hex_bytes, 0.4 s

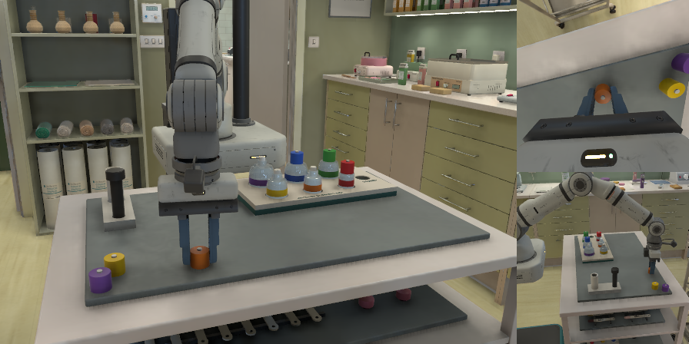R -86 320 631, 0 100 0, -99 0 -17, 28. Base. Camera 351, 0 29 96, 100 -1 0

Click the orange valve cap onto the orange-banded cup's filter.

5D95E26BD800800800D13800800800
